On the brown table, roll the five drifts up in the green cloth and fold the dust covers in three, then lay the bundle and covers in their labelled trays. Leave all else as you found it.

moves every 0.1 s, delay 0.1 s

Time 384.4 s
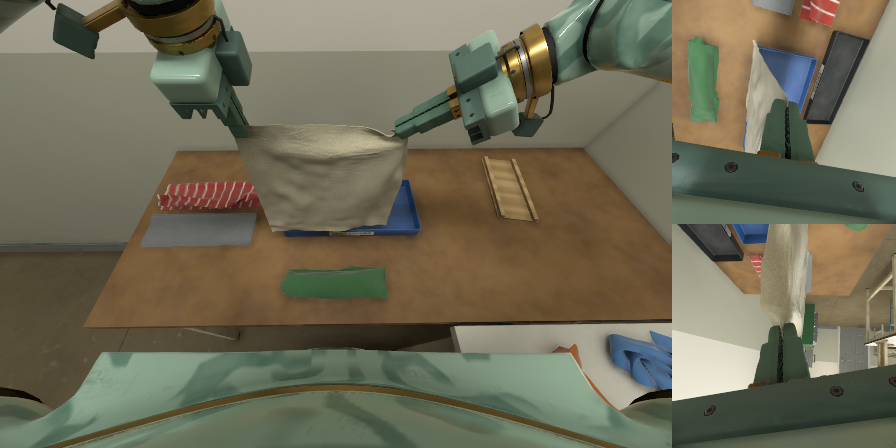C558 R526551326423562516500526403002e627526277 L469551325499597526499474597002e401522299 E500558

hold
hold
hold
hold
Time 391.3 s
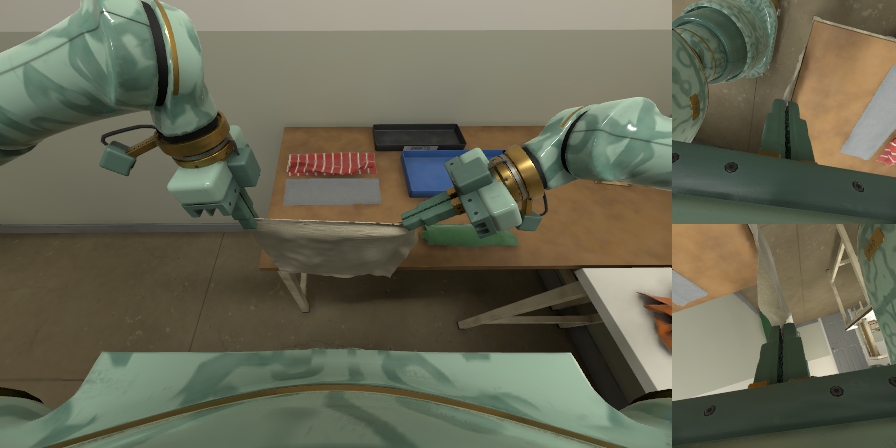C558 R530574299423563495499491400002e634535266 L470575299509599491501509600002e395539296 E500558

R502519515502500498500 L498518516501500502500
R502516521 L498516522502500503500
R502514525502500498500 L498514525
R502513526e492501514 L498513526503500502500
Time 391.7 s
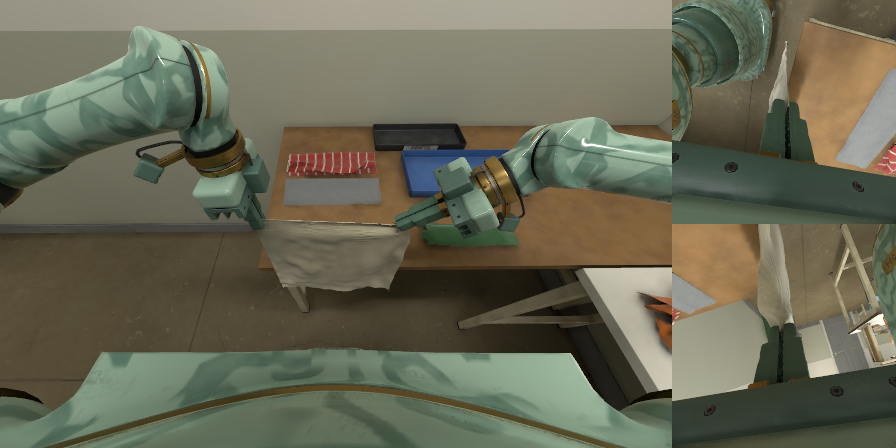C558 R529582305423564495500492400002e632538270 L470583305508599492500508600002e396545297 E500558

R502513526502500498500 L498512526503500503500
R503512524503500498500 L498511524
R503508515 L498507515502500502500
hold
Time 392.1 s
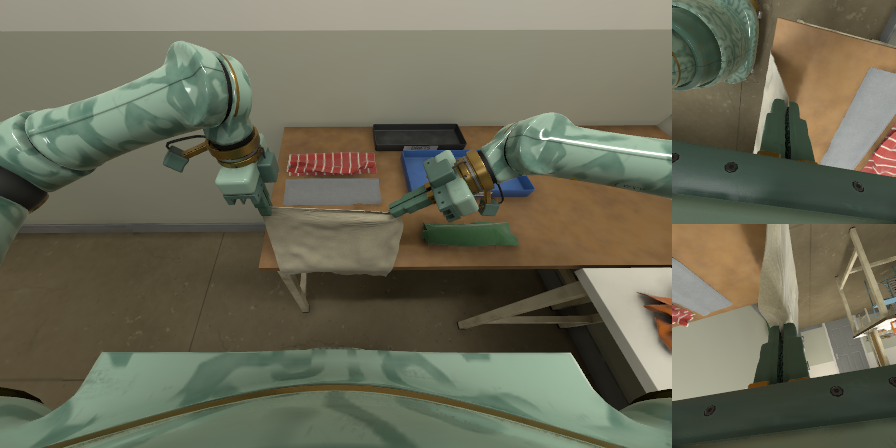C558 R530588316424565497500495400002e629540276 L470588316505600494500506600002e399549298 E500558

R502500501 L498500500
hold
hold
R502505511501500499500 L498505512e504507501
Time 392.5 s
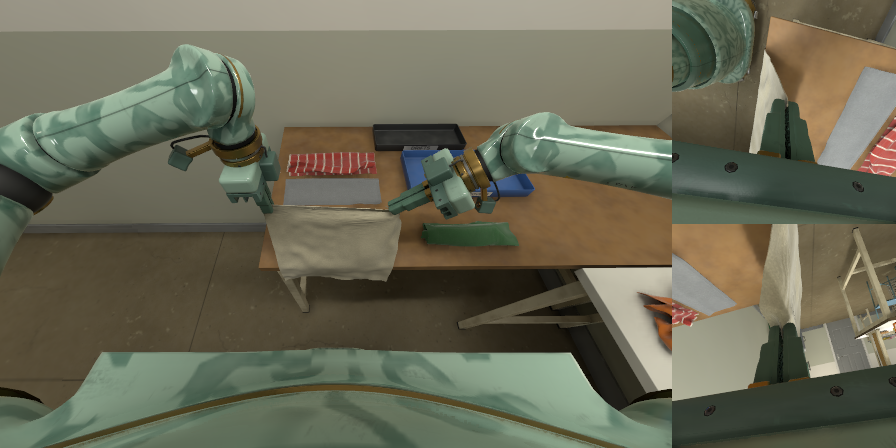C558 R530588317424565498499496400002e628540277 L470589317505600496500504600002e400550298 E500558

R502510522 L498510522501500502500
R502513526502500498500 L498513527502500503500
R503513526 L498513527503500503500
R503513525502500498500 L498512525503501503500
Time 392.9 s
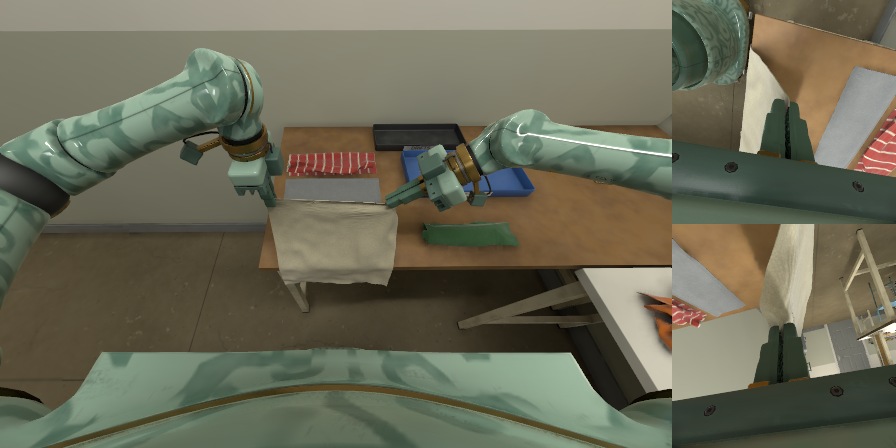C558 R529592325425566498500497400002e626542280 L471593325503600497500503600002e403553299 E500558

R502513526503500498500 L498512525503501503500
R502514526503500498500 L497513526503500502500
R503514525503501497500e488503512 L498514526503500501500e511515501
R503514524503501497500e488502512 L498514525504500501500e512516500
